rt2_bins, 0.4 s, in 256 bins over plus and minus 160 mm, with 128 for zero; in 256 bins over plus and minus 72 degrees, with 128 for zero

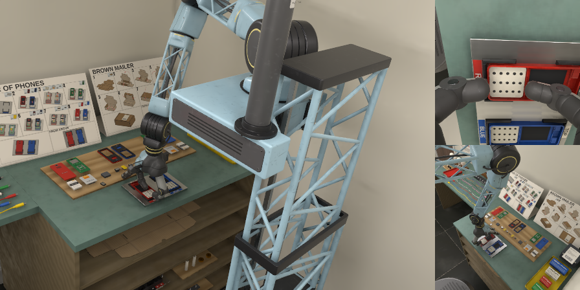R 500 -7 25, 4 -1 -100, 100 -3 4, 39, tips 0 -32 158, 30 122 160, 0 30 160, -30 120 160. Camera -554 894 1022, 57 -67 -49, -70 -70 13

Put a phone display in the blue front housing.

0 128 128 130 128 128 128 183 128 126 128 128 130 126 128 131 128 128 129 127
